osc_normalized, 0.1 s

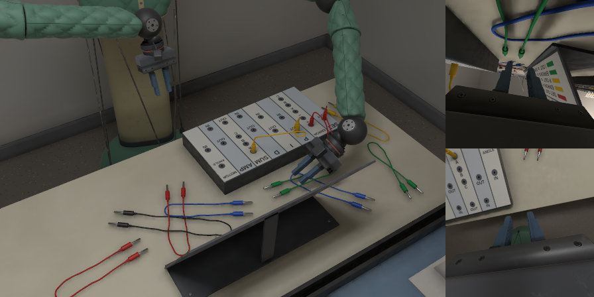R 565 74 1033, 30 10 -95, 33 -94 0, 29. L 853 444 858, 20 -80 -57, 97 24 0, 29. Camera 1775 8 1938, -70 15 -70, 21 98 0

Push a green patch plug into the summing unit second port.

[0.000, 0.000, 0.000, 0.000, 0.000, 0.000, 0.48, 0.009, -0.041, -0.044, -0.001, 0.001, 0.021, 0.48]
